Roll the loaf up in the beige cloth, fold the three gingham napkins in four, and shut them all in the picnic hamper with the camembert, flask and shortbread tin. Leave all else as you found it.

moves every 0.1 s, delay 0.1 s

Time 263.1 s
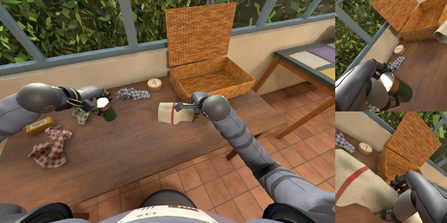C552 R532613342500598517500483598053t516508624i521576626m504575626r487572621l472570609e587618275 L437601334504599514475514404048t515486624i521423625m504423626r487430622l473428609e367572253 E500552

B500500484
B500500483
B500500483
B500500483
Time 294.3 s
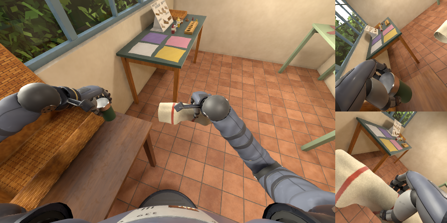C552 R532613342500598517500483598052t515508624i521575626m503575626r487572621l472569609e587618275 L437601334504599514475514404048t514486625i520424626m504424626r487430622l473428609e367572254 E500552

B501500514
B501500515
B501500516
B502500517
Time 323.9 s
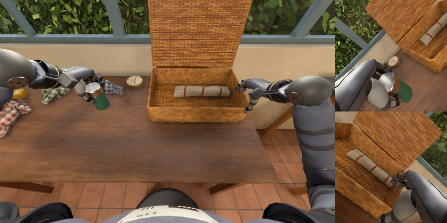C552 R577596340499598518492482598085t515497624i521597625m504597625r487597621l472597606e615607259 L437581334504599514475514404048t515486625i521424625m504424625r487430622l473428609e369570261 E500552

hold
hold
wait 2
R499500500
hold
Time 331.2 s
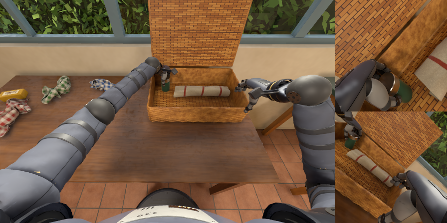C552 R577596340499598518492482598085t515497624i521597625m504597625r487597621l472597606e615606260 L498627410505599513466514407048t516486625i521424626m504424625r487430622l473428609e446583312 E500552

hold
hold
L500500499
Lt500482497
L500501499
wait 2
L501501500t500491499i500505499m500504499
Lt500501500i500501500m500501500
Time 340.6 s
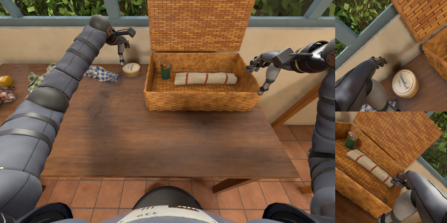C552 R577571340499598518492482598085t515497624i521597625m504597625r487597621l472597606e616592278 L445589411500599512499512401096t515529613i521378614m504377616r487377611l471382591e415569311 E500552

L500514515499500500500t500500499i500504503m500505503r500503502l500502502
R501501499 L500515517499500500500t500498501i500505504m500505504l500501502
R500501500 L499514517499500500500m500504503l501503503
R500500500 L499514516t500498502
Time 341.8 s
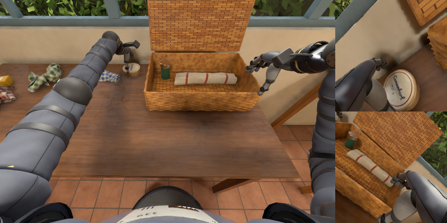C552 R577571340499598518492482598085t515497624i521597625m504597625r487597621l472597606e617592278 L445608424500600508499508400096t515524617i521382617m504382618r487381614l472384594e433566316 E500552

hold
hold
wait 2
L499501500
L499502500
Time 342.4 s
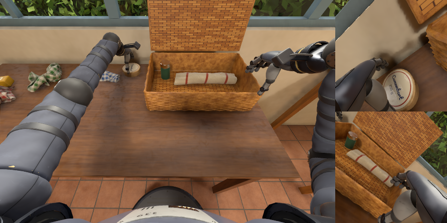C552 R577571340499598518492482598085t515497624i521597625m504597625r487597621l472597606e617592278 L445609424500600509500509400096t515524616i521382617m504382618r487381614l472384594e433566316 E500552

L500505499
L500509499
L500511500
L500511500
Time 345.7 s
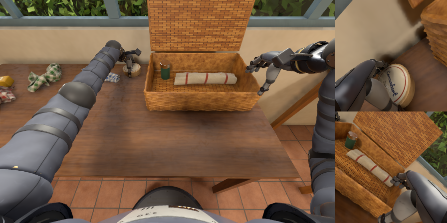C552 R577571340499598518492482598085t515497624i521597625m504597625r487597621l472597606e616592278 L445616424500600509499509400096t515513622i522389622m504392625r487397621l472399604e435569316 E500552

R501501500 L499501500
R504502498e509495492 L499499500
R510504493e518493480 L499495499
R516507489499501500500e522493470 L499490499
R520509486e525490461 L500486498
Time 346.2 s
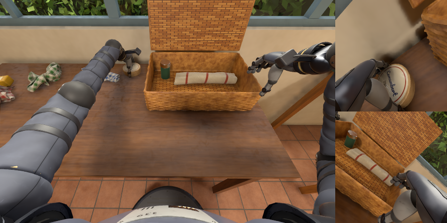C552 R580572339499598518492482598085t515497624i521597625m504597625r487597621l472597606e620591273 L445615423500600508500508400096t515513623i522390622m504392625r487397621l472399604e434569316 E500552

R523510484500502500500e524489456 L501484498
R523510484e515498460 L501484498
R523509485500501500500 L501485498t501478503i500512503m500509500r500505500l500502501
R523510486500501500500 L501486497500501500500t501485501i500507502m500506500r500507500l500504502
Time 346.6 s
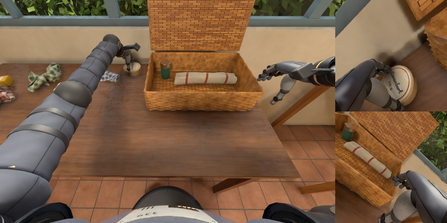C552 R588575333499598517495483598085t515497624i521597625m504597625r487597621l472597606e629588257 L445610423500600509500509400087t514502626i521402626m504398626r487397621l472399604e431568316 E500552

R523511485500502500500 L502484494500502500500t501489500i500505501m500505500r500504500l500502501
R518509487 L503485492500503500500t500518497i500491498m499500500
R509504494 L501491494t500516498i500491498m500500499
Lt500504499i500498499m500501499
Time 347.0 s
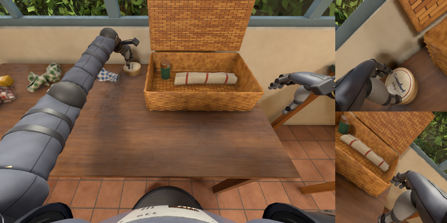C552 R598580326499598518497482598085t515497624i521597625m504597625r487597621l472597606e627595247 L446603421500600509497509400067t515488627i521408628m504405626r487403621l472403606e427568315 E500552

R500500501 Lt500505499i500501499m500499500
Li500499499
Li500499499
hold
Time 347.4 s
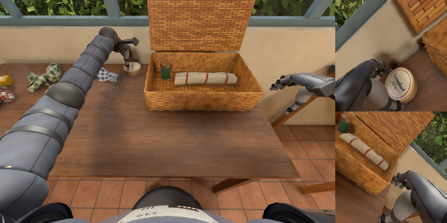C552 R599581326500598518497482598085t515497624i521597625m504597625r487597621l472597606e627595246 L446603420500600509496509400082t515501625i521404626m504404625r487403621l472403606e427569315 E500552

L500502498499500500500
L501505496498499500500
L502508494497498500500
L503510492496498500500
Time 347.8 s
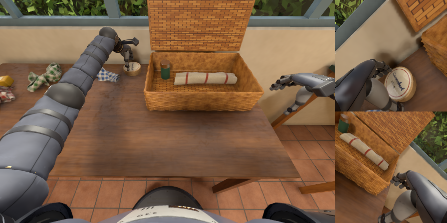C552 R599581326500598518497482598085t515497624i521597625m504597625r487597621l472597606e627595246 L446603419500600507497507400084t515503625i521404625m504403626r487403621l472403606e426569314 E500552

L503511493496499500500
L501510495497499500500
L500508498
L500507499
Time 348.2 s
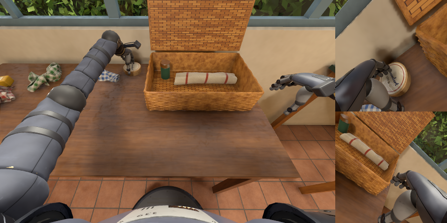C552 R599581326500598518497482598085t515497624i521597625m504597625r487597621l472597606e627595246 L447608416500600502499502400085t515503625i521404625m504403626r487403621l472403606e427571314 E500552

L501506500
L500504500
hold
hold
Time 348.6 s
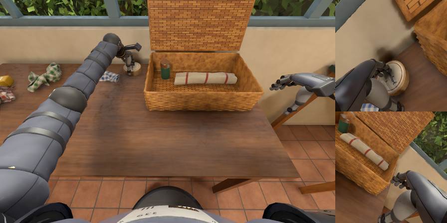C552 R599581326500598518497482598085t515497624i521597625m504597625r487597621l472597606e627595247 L447610416500600502499502400084t515503625i521404625m504404625r487403621l472403606e427572314 E500552

L500502499m500499500
L501502498
L503502494
L504502491
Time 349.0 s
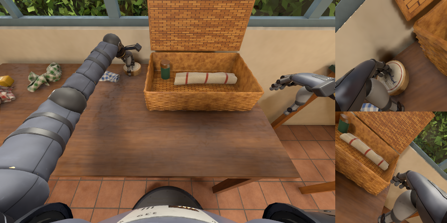C552 R599581326500598518497482598085t515497624i521597625m504597625r487597621l472597606e627595247 L447610416500600503500503400085t515503625i521404625m504403625r487403621l472403606e426573314 E500552

L505502489
L506501488m501502500
L506501487m501503500
L506501487
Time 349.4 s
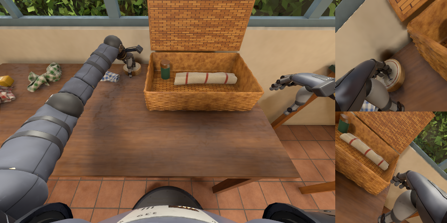C552 R599581326500598518497482598085t515497624i521597625m504597625r487597621l472597606e627595247 L449610412500600503499503400086t515503625i521404625m504401625r487403621l472403606e422576312 E500552

L505501487m500503501
L505501486
L504501483
L502502481
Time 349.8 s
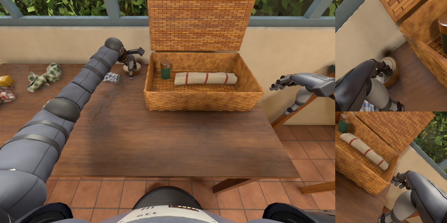C552 R599581326499598518497482598085t515497624i521597625m504597625r487597621l472597606e627595247 L452610406500600503499503400085t515503625i521404625m504402625r487403621l472403606e419580309 E500552

L501502479m500503500
L501502477
L501501477m500502500
L501499478m500499500e485504491
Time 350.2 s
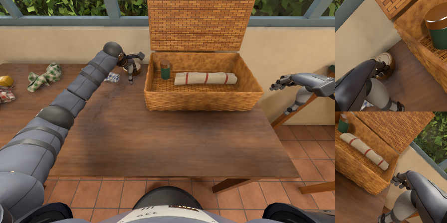C552 R599581326500598518497482598085t515497624i521597625m504597625r487597621l472597606e627595247 L453611397500600503499503400084t515503625i521404625m504405625r487403621l472403606e413584305 E500552

L501499478m500498500
L501500478
L501500478
L501500478
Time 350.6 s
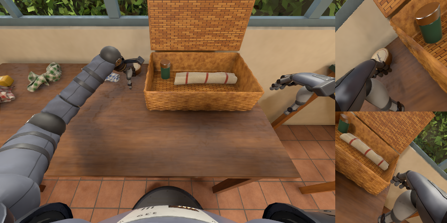C552 R599580326499598517497483598085t515497624i521597625m504597625r487597621l472597606e627595247 L453610388500600502499502400085t515503625i521404625m504403625r487403621l472403606e407586300 E500552

L501500478
L500500478
L500500477
L500500478
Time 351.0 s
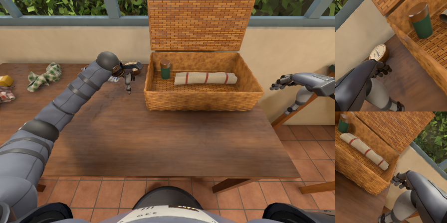C552 R599580326500598518497482598085t515497624i521597625m504597625r487597621l472597606e627595247 L453610378500600502499502400085t515503625i521404625m504403625r487403621l472403606e402589296 E500552

L500500478
L500500478
L500500477
L499500478
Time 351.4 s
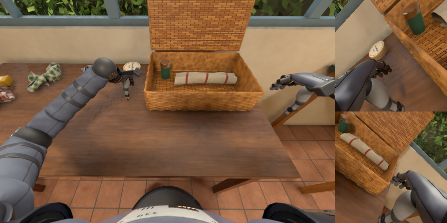C552 R599580326500598517497482598085t515497624i521597625m504597625r487597621l472597606e627595247 L454610368500600502499502400085t515503625i521404625m504403625r487403621l472403606e398591291 E500552

L499500478
L500500478
L500500478e490498491
L500500478
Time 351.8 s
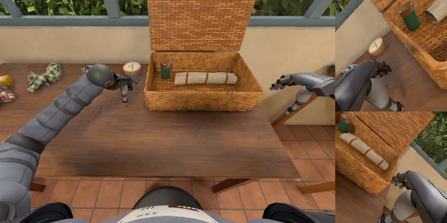C552 R599580326500598518497482598085t515497624i521597625m504597625r487597621l472597606e627595247 L453610359500600502499502400085t515503625i521404625m504403625r487403621l472403606e394592286 E500552

L500500479
L500500481
L500500488
L500500494
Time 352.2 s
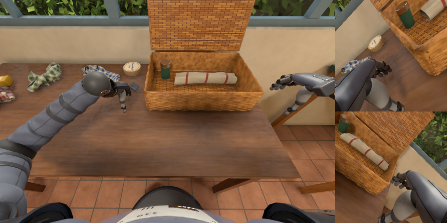C552 R599580326500598518497482598085t515497624i521597625m504597625r487597621l472597606e627595247 L453610350500600502499502400085t515503625i521404625m504403625r487403621l472403606e390592283 E500552

hold
hold
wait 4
L500501500
hold
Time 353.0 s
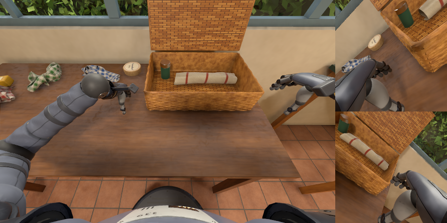C552 R599580326500598518497482598085t515497624i521597625m504597625r487597621l472597606e627595247 L453610348500600502499502400085t515503625i521404625m504403625r487403621l472403606e389592282 E500552

hold
hold
L499498502t500509498i500491499m500491500r500493500l499493496
L499496506t500517494i500483495m500483496r500483496l500489494
L499492514t498518492i500482492m500482493l500485490
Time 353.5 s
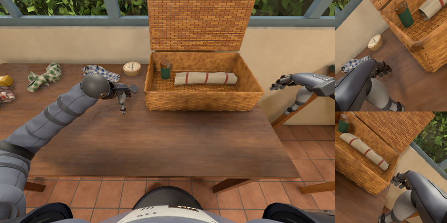C552 R599580326500598518497482598085t515497624i521597625m504597625r487597621l472597606e627595247 L453610349500600502499502400089t515505624i521401625m504401626r487401622l472402606e389592282 E500552

L498488522499500500500r500488495
L496485527t500505497r500494496
L496485530499500500500l499494495
L496488531
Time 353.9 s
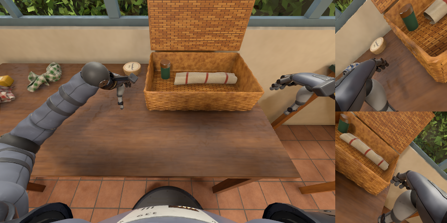C552 R599580326500598518497482598085t515497624i521597625m504597625r487597621l472597606e627595247 L452606357500600501499501400096t514522617i521383618m504383619r487384616l473390598e392589287 E500552

L496492532l499497497
L495495533l499497498
L495498534
L496499534
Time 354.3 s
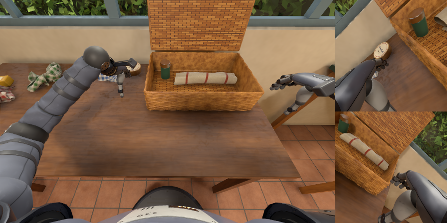C552 R599580326500598518497482598085t515497624i521597625m504597625r487597621l472597606e627595247 L450602371500600500499500400096t515523617i521383617m504383619r487383615l473388597e398586294 E500552

L495498534
L495498534
L496499534
L496499532
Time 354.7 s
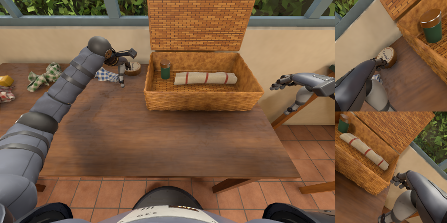C552 R599580326500598518497482598085t515497624i521597625m504597625r487597621l472597606e627595247 L448601386500600499499499400096t515523617i521383617m504383619r487383615l472386595e404583301 E500552

L496499528
L497499519
L499499510
hold
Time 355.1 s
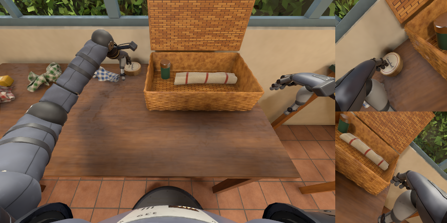C552 R599580326500598518497482598085t515497624i521597625m504597625r487597621l472597606e627595246 L447601397500600500499500400096t515523617i521383617m504383619r487383615l472386595e411579306 E500552

L500500501
hold
hold
L499500499
L497500499 B500500499
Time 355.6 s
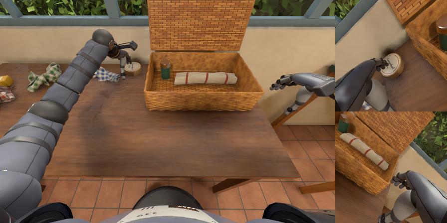C552 R599580326500598518497482598085t515497624i521597625m504597625r487597621l472597606e627595247 L447601398500600500499500400096t515523617i521383617m504383619r487383615l472386595e411579306 E500552

R501500498 L496500499500499500500 B500500496
R503500497500501500500 L496499499 B500500493
R505500496 L496499498 B500500490
R505500495500501500500 L493500497500499500500e493498497 B500500487
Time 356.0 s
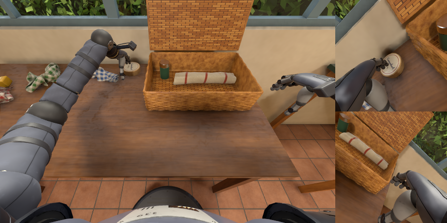C552 R600580326500598518497482598085t515497624i521597625m504597625r487597621l472597606e627596246 L446601398500600500500500400096t515523617i521383617m504383619r487383615l472386595e411579306 E500552

R505500495500501500500 L489500496500498500500 B500500484
R504499496500502500500 L486499495500498500500 B500500483
R503500497 L483500494500497500500 B500500482
R503500497 L479501493500496500500 B500500480
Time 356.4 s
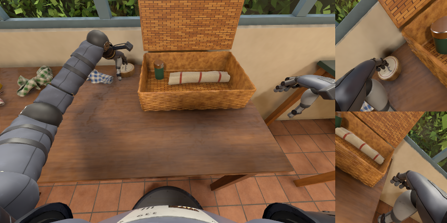C552 R602581324500598518499482598085t515497624i521597625m504597625r487597621l472597606e626597245 L441601396500600500502500400096t515523617i521383617m504383619r487383615l472386595e407579304 E500552

R503500497 L478500492500496500500 B500500478
R503500497500501500500 L477499491500497500500 B500500477
R502500498 L476500490499497500500 B500500477
R501500498 L474501489499496500500 B500500477
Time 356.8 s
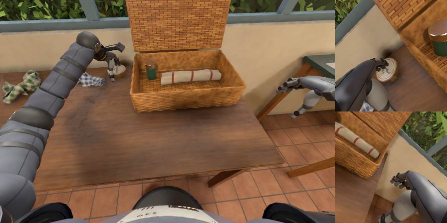C552 R603581323500598518500482598085t515497624i521597625m504597625r487597621l472597606e626598244 L432601393500600501508501400096t515523617i521383617m504383619r487383615l472386595e401580300 E500552

L473500489500495500500 B500500477
L473500488500495500500 B500500477
L475500487500496500500 B500500478
R499500501 L475499487500496500500 B500500479
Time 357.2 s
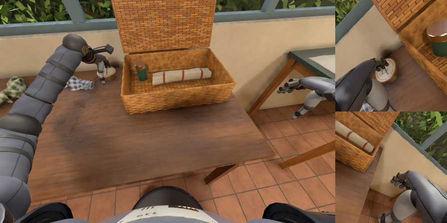C552 R603581322500598518501482598085t515497624i521597625m504597625r487597621l472597606e626598244 L421601388500600500514500401096t515523617i521383617m504383619r487383615l472386595e394580294 E500552

R498499502 L475500488500496500500 B500500481
R498499503 L476500488500496500500 B500500483
R497500503500499500500 L478500488500496500500 B500500485
R496500503 L481500489499496500500e487495488 B500500488
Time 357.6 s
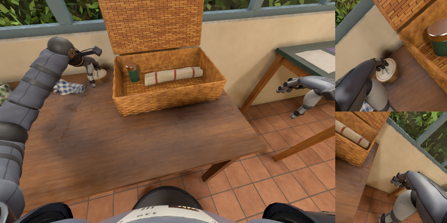C552 R603581323500598517501483598085t515497624i521597625m504597625r487597621l472597606e626598244 L410601383500600501520501402096t515523617i521383617m504383619r487383615l472386595e388581288 E500552

R496500503500499500500 L484500490499497500500 B500500490
R496500504500499500500 L486500492500498500500 B500500493
R496499504500498500500 L489500493500498500500 B500500495
R496500504 L491500494
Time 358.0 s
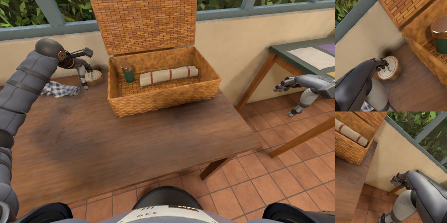C552 R601580324500598517499483598085t515497624i521597625m504597625r487597621l472597606e627596245 L403601379500600500525500403096t515523617i521383617m504383619r487383615l472386595e383579283 E500552

R496500504 L493500496500499500500
R496500503500499500500 L495500497500499500500
R497500502 L496500498
hold
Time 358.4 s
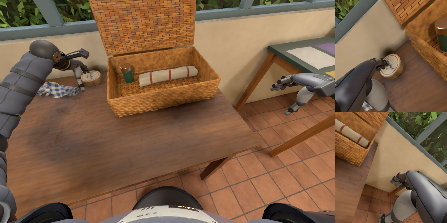C552 R599580326499599517497483598085t515497624i521597625m504597625r487597621l472597606e627595246 L400601377500600500527500404096t515523617i521383617m504383619r487383615l472386595e381579281 E500552

hold
hold
L499500502
L499500504
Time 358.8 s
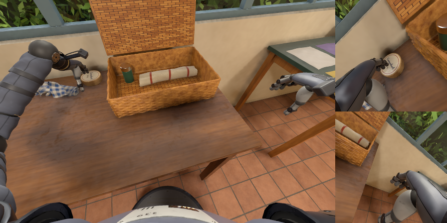C552 R599580326499599517497483598085t515497624i521597625m504597625r487597621l472597606e627595247 L399601376500600500527500404096t515523617i521383617m504383619r487383615l472386595e381579280 E500552

L497501511
L495502518
L493502522
L492502524499500500500
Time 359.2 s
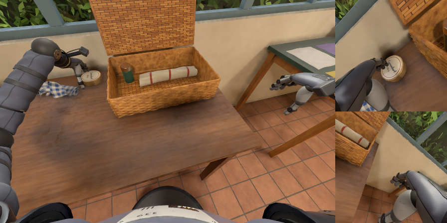C552 R599580326499598517497483598085t515497624i521597625m504597625r487597621l472597606e627595247 L398601381500600500527500404096t515523617i521383617m504383619r487383615l472386595e383578284 E500552

L492501524
L493502524
L492502524
L492502524500500500500
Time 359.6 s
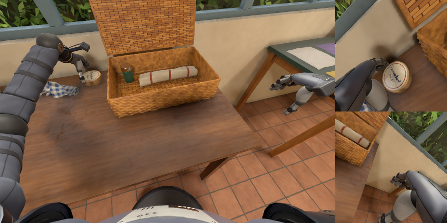C552 R599580326499598517497483598085t515497624i521597625m504597625r487597621l472597606e627595247 L394603392500600498527498404096t515523617i521383617m504383619r487383615l472386595e390576292 E500552

L493503523
L494504520
L496507513
L498509506
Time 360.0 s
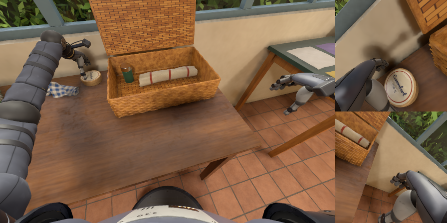C552 R599580326499598517497483598085t515497624i521597625m504597625r487597621l472597606e627595246 L391604402501600498526498404096t515523617i521383617m504383619r487383615l472386595e397572300 E500552

L498510502
L499510501
L500507501
L501504500
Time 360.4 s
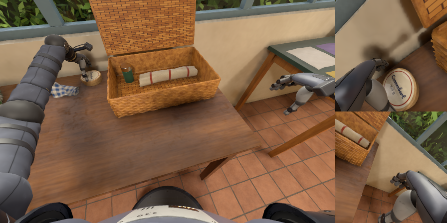C552 R599580326499598517497483598085t515497624i521597625m504597625r487597621l472597606e627595247 L391608403500600498527498404096t515523617i521383617m504383619r487383615l472386595e399573301 E500552

hold
hold
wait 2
L500502500499500499500
L500505500498500499500
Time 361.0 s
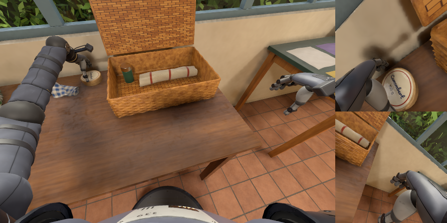C552 R599580326499598517497483598085t515497624i521597625m504597625r487597621l472597606e627595246 L391609403500600498527498404096t515523617i521383617m504383619r487383615l472386595e399574301 E500552

L500507501497500499500
L500509500497500499500
L501510500497500499500
L501511501496500500500
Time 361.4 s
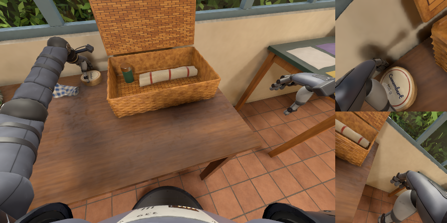C552 R599580326499598517497483598085t515497624i521597625m504597625r487597621l472597606e627595246 L391612403502600495527494404096t515523617i521383617m504383619r487383615l472386595e401573303 E500552

L501508501497500500500
L500505500498500499500
L500503500
L500501500
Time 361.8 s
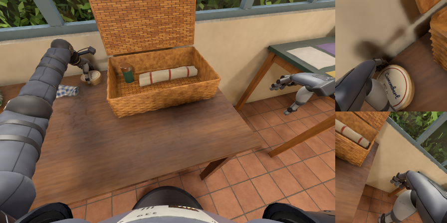C552 R599580326499599517497483598085t515497624i521597625m504597625r487597621l472597606e627595246 L391615403503599490526490404096t515523617i521383617m504383619r487383615l472386595e404572305 E500552

hold
hold
Lt500492505i500508505m500508505r500506505l500508506
Lt500489506i500512507m500511506r500510507l500511508
